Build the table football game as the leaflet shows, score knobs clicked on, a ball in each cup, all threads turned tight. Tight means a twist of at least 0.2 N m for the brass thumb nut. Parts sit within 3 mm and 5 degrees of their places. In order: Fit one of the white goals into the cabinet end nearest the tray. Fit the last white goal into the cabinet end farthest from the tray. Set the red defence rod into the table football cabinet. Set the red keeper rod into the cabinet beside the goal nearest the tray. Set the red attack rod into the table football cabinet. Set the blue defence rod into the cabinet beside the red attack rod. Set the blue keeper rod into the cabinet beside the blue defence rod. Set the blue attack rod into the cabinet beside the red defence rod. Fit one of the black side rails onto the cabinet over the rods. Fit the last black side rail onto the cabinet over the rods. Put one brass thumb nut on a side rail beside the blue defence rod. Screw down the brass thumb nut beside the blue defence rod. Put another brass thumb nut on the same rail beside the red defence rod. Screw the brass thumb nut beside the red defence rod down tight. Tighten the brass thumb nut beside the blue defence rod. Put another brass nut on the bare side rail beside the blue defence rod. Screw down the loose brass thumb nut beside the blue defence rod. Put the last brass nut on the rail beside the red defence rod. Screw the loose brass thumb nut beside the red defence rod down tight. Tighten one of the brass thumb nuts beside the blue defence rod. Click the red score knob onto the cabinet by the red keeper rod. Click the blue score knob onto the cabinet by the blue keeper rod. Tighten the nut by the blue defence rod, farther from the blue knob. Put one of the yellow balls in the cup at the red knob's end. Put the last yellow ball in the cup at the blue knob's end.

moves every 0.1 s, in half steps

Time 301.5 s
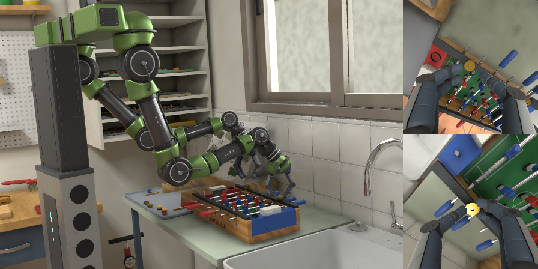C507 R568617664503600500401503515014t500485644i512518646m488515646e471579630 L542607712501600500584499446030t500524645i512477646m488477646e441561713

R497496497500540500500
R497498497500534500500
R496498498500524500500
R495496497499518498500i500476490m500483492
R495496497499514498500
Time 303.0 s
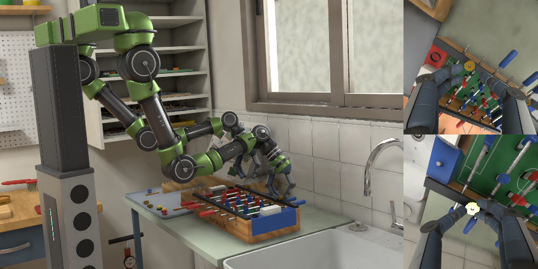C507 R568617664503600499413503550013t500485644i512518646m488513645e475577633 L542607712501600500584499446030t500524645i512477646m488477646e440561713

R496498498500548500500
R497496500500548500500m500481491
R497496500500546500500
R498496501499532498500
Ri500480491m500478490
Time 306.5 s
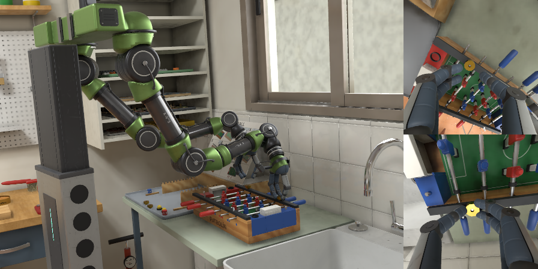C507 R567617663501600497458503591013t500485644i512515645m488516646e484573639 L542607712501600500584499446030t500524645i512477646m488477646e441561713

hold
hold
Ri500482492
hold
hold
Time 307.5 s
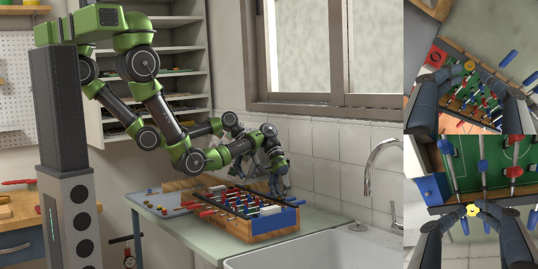C507 R567617663501600497458503591013t500485644i512515645m488516646e484573639 L542607712501600500584499446030t500524645i512477646m488477646e441561713

hold
hold
hold
R498498501t500519491i500484493m500480491 L481500506500502500500t500501500i500499500m500499500
R500496503500504500500t500508497i500493498m500491497 L466502513
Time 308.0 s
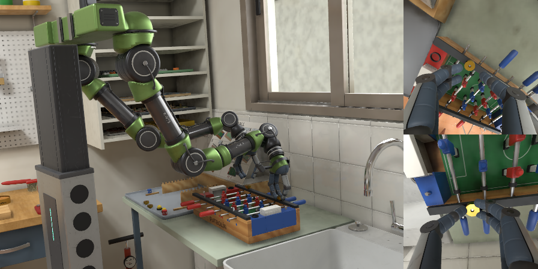C507 R567617663501600497458503591013t500485644i512515645m488516646e484573639 L541607712501600500584499446030t500524645i512477646m488477646e440561713

Rt500499500i500501500m500501500 L440508525500504500500
R500494503t500498500i500502500m500502500 L419510532500506500500
R500482503t500498500i500503500m500503500 L399514542500506500500
R497468500t500501500i500500499m500499500 L386516548500508500500
R490456485t500498500i500502500m500503500 L378518551498508501500
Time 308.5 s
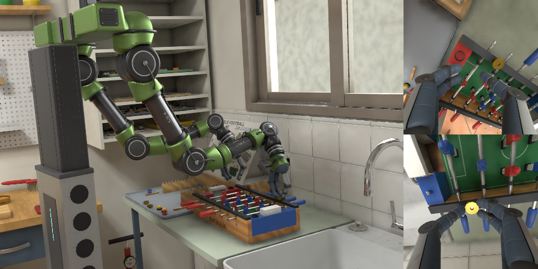C507 R567615663501600497459503591019t500482644i512518646m488519646e485573639 L524609719501600500582499443032t500525645i512476646m488476646e425571714

R479456463t500495500i500504500m500504500 L375516551500508503500
R461462433t500494501i500505501m500505501 L375516551501508502500
R452470410502500499500t500495501 L376516548501508502500
R442478392i500503500m500502500 L376518548500508500500
R438484384i500502500 L377518550500508500500
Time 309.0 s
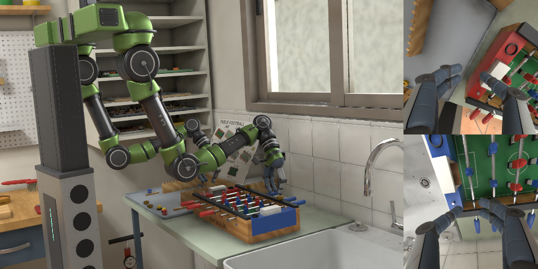C507 R560607649502600498459502591030t500476645i512523646m488523647e476577632 L498613730501600500578499438032t500525645i512476646m488476646e404579714

R437490383501500502500 L377518550500508500500
R437494383 L378518551500508503500
R438496384 L377518550500508503500
R437498383 L377518550501508502500
R437500383 L377518550501508502500
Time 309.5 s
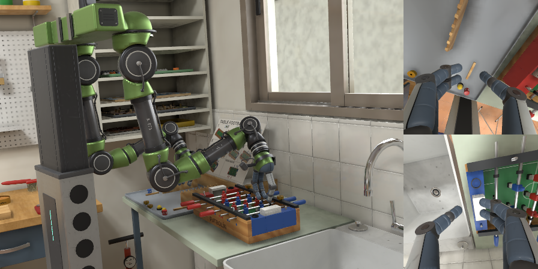C507 R547606624501600499459501591031t500476645i512524646m488524646e461581622 L471617741501600500574499433032t500525645i512476646m488476646e386582710

R437500383 L378520549501508502500
R437500383500500500500 L378522549501508502500
R437500383 L378524549501508502500
R437500383 L380528550504508499500
R439500386498500501500 L383530547506508498500
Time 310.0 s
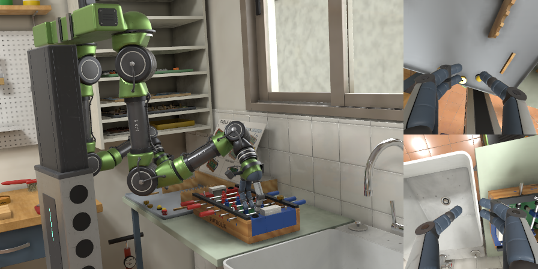C507 R534606598501600500459500591031t500476645i512524646m488524646e446582620 L445622752502600500570499429032t500525645i512476646m488476646e376582701

R444500395 L394534543509506498500
R452500410 L409536535507506499500
R463500432500500500500 L436536526504504502500
R477500454 L459532517498502504500
R486500475 L479526510495500507500
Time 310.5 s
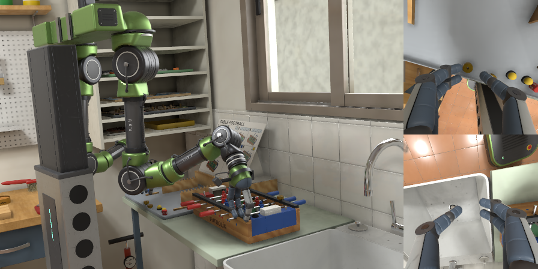C507 R525606580501600500459500591031t500476645i512524646m488524646e441582622 L428629759503600503568500426032t500525645i512476646m488476646e374581694

L490520506494500505500
L495512504495500504500
L498506501
hold
hold
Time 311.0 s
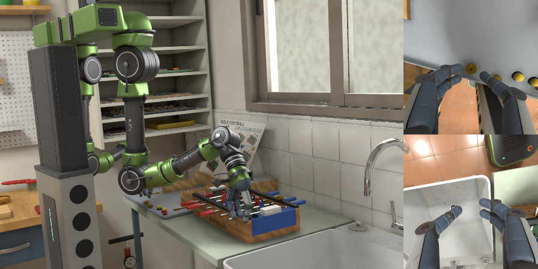C507 R524607579500600500459500591031t500476645i512524646m488524646e441582623 L427632759500600500568500426032t500525645i512476646m488476646e375581696

L499500498
hold
hold
hold
hold
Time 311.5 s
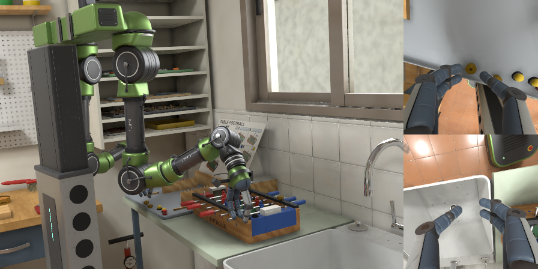C507 R524607579500600500459500591031t500476645i512524646m488524646e441582623 L427632759500600500568500426032t500525645i512476646m488476646e375581696

R499500498 L499500498
R500500497
hold
L500500500
hold
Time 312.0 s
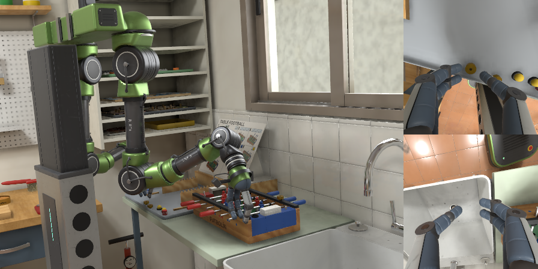C507 R524607579500600500459500591031t500476645i512524646m488524646e441582623 L427632759500600500568500426032t500525645i512476646m488476646e375581696

hold
hold
L497516497
L499530496
L499542496
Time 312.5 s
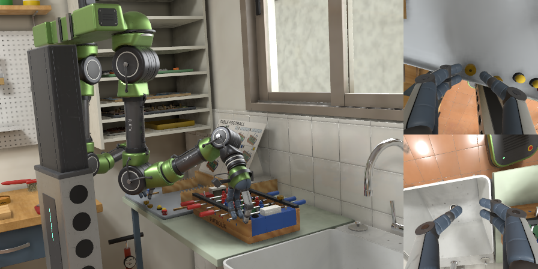C507 R524607579500600500459500591031t500476645i512524646m488524646e441582623 L427635759500600500568500426032t500525645i512476646m488476646e375581695

L499538496
L499528498
hold
hold
Lt500497500i500504500m500503500
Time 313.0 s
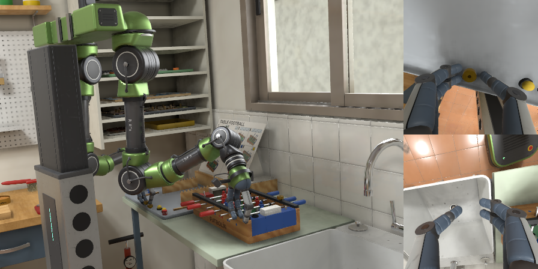C507 R524607579500600500459500591031t500476645i512524646m488524646e441582623 L427640759500600500568500426032t500525645i512476646m488476646e375581695

Lt500490500i500510500m500511500
Lt500497500i500502500m500502500
Lt500499500i500502500m500502500
Lt500499500m500501500
Lt500494499i500504499m500505499
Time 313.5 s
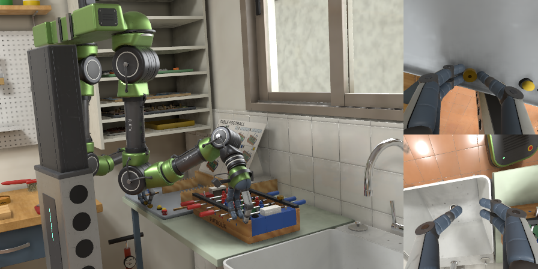C507 R524607579500600500459500591031t500476645i512524646m488524646e441582623 L427640759500600500568500426022t500520645i512481646m488481646e375581695

Lt500490497i500507498m500508498
Lt500490496i500509497m500509497
hold
Lt500493498i500505499
Lt500495499i500503500m500508498
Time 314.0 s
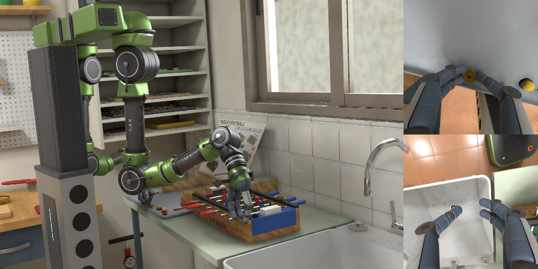C507 R524607579500600500459500591031t500476645i512524646m488524646e441582623 L427640759500600500568500426016t500516644i512485645m488482646e375581695

hold
Li500503499m500507498
hold
hold
hold
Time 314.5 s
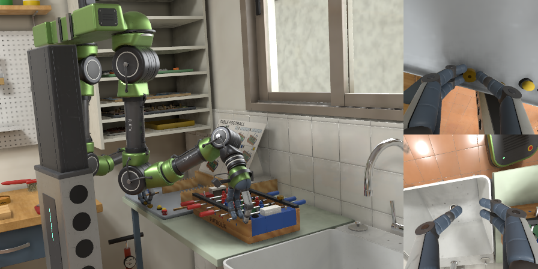C507 R524607579500600500459500591031t500476645i512524646m488524646e441582623 L427640759500600500568500426017t500517645i512485646m488482647e375581695

hold
L500484497
L503468492
L518454472
L535450449
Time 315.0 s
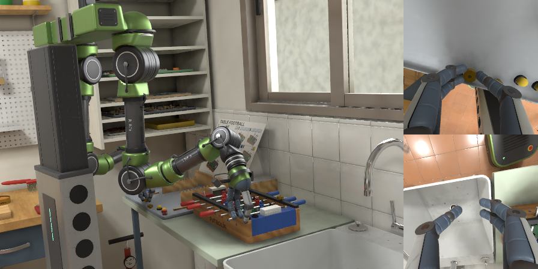C507 R524607579500600500459500591031t500476645i512524646m488524646e441582623 L428636758500600500568500426017t500517645i512485646m488482647e374581695

L555452426
L568456410
L576460401t500493498i500504499m500507498
L578464397t500492497i500505498m500508497
L578468397t500491497m500509497
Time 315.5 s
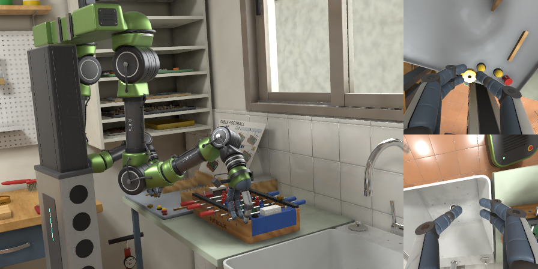C507 R524607578500600500459500591031t500476645i512524646m488524646e441582622 L442627739499600501568501426016t500517645i512485646m488482647e367580694

L579472396
L579474396499500498500t500491497i500506498m500510497
L580474397
L580474397
L581476394
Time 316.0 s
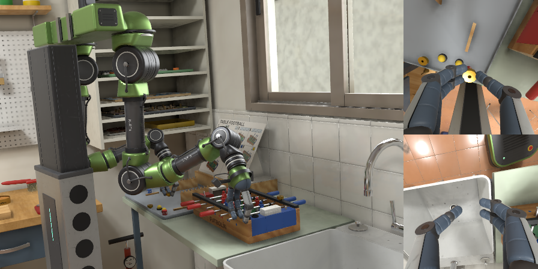C507 R524607579500600500459500591031t500476645i512524646m488524646e441582623 L460621717499600501567501426016t500517645i512485646m488482647e368581702

L581476394
L581474394500500500500
L582474396
L582474396
L579476396
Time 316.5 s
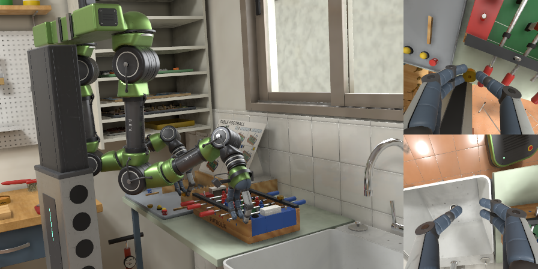C507 R524607578500600500459500591031t500476645i512524646m488524646e441582623 L478616694499600502567502426016t500517645i512485646m488482647e383582707

L579476396
L578474397
L579474396
L578476397
L579476396
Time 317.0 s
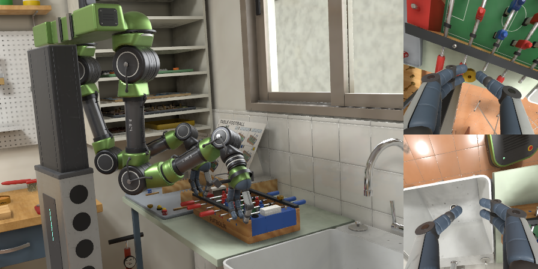C507 R524607578500600500459500591031t500476645i512524646m488524646e441582623 L496611672499600502567502426016t500517645i512485646m488482647e403579702

L578478397
L578480397
L578486397500500500500
L576490398
L567500409
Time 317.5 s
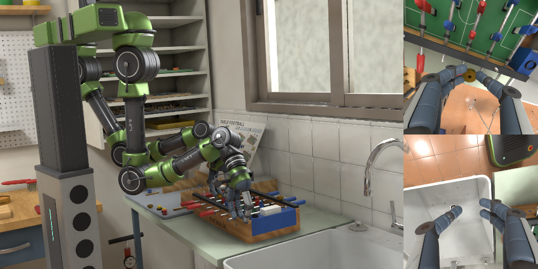C507 R524607578500600500459500591031t500476645i512524646m488524646e441582623 L513608649498600502568503426016t500517645i512485646m488482647e423571691

L554510425
L535520452
L518524474
L503518492
L499508498t500494498i500503499m500508497
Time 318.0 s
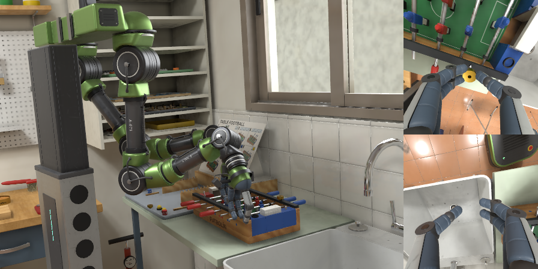C507 R524607578500600500459500591031t500476645i512524646m488524646e441582623 L521612639498600502568503426016t500517645i512485646m488482647e431565685

hold
hold
hold
hold
hold
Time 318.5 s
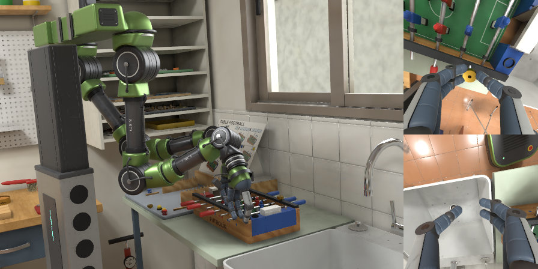C507 R524607578500600500459500591031t500476645i512524646m488524646e441582623 L521612639499600502568502426016t500517645i512485646m488482646e431565685

hold
hold
L496498501
hold
L496498501
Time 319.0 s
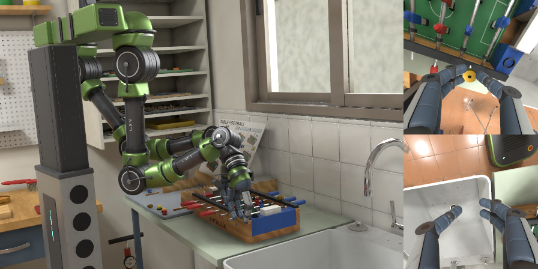C507 R524607578500600500459500591031t500476645i512524646m488524646e441582623 L521612639499600502568502426016t500517645i512485646m488482646e431565685

hold
hold
hold
hold
hold
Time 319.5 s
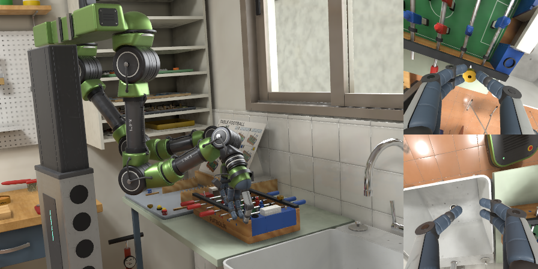C507 R524607578500600500459500591031t500476645i512524646m488524646e441582623 L521612639499600502568502426016t500517645i512485646m488482646e431565685

L498498501
L501502504
L502504506498500501500
L502506506
L500506503
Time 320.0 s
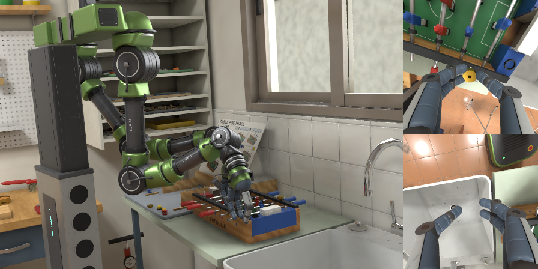C507 R524607578500600500459500591031t500476645i512524646m488524646e441582623 L522613640498600501568502426016t500517645i512485646m488482646e432565686

L498506501
L497506500
L497506500
L497508500
L496508501
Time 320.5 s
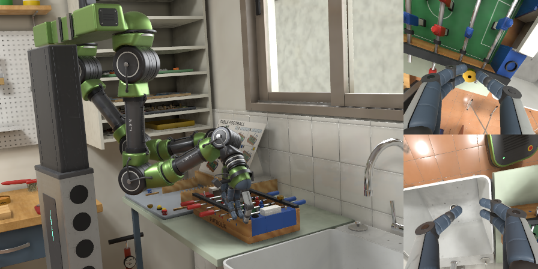C507 R524607578500600500459500591031t500476645i512524646m488524646e441582623 L522615640498600501567502426016t500517645i512485646m488482646e432565686

L497508503
L498506501
hold
L497500500
hold
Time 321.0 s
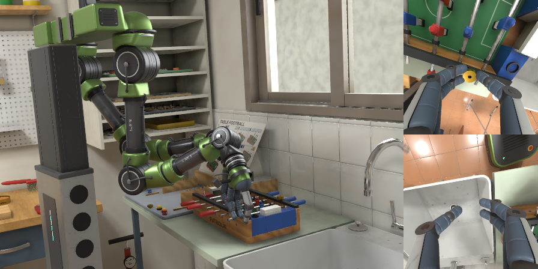C507 R524607578500600500459500591031t500476645i512524646m488524646e441582623 L522616640498600501567502426016t500517645i512485646m488483646e432565686

hold
hold
hold
Lt500495498i500502499m500506498
Lt500498500i500501500m500502500
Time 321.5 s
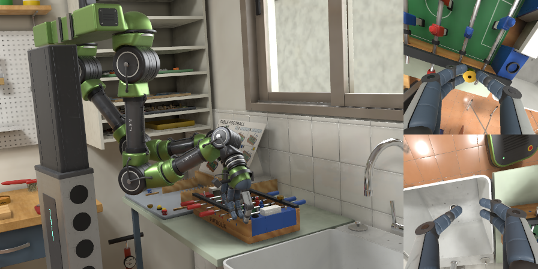C507 R524607578500600500459500591031t500476645i512524646m488524646e441582623 L522616640498600501567502426016t500517645i512485646m488483646e432565686

Lt500501500i500499500m500499500
Lt500502500i500498500m500498500
hold
hold
hold
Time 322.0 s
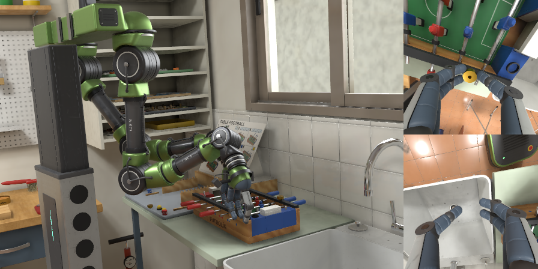C507 R524607578500600500459500591031t500476645i512524646m488524646e441582623 L522616640498600501567502426021t500520645i512483646m488480647e432565686

hold
hold
hold
hold
hold
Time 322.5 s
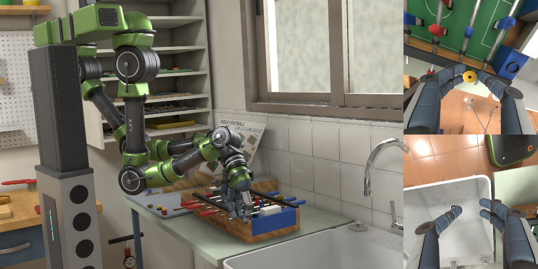C507 R524607578500600500459500591031t500476645i512524646m488524646e441582623 L522616640498600501567502426021t500520645i512483646m488480646e432565686

L486500512496500495500
L475500514494500492500
L459502485494498492500
L457502455
L490502467499500498500t500494499
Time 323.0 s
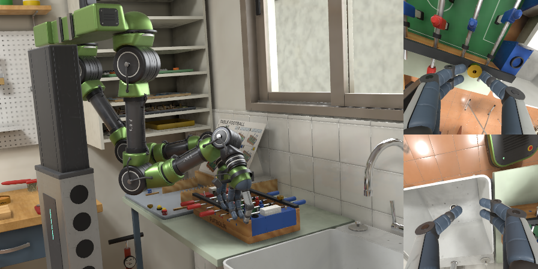C507 R524607578500600500459500591031t500476645i512524646m488524646e441582623 L518617638501600498568497427023t500522646i512483646m488480646e426569687

L539496503t500497499i500499500
L567496548t500499500i500498501
L564498569t500501500
L512500545
L457500502
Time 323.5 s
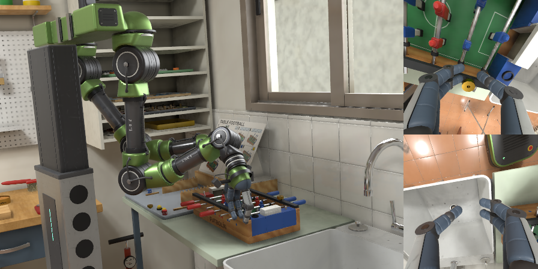C507 R524607578500600500459500591031t500476645i512524646m488524646e441582623 L526617644502600497568497427023t500520645i512481647m488479647e432565688

L426498453
L433496431i500499500
L481498453
L537498500
L568498549
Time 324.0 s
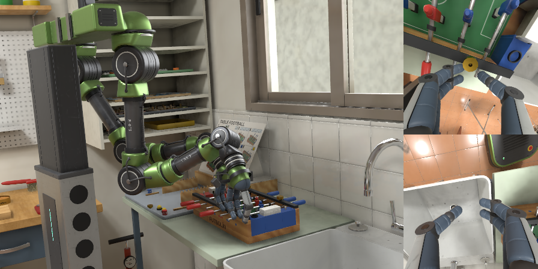C507 R524607578501600500459500591031t500476645i512524646m488524646e441582623 L519616636502600498568497427025t500521645i512477647m488480647e427567686

L565498573
L512500548i500505499
L457500502i500502499
L424500451i500501500
L433496428
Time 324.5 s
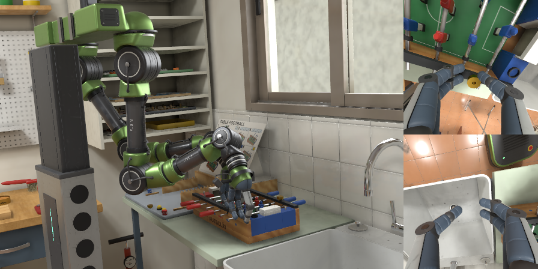C507 R525607579500600500459500591031t500476645i512524646m488524646e441582623 L521617642502600497568496427027t500524646i512481646m488480647e427568688

L483498452
L538498502
L570498551
L565498573
L513500546
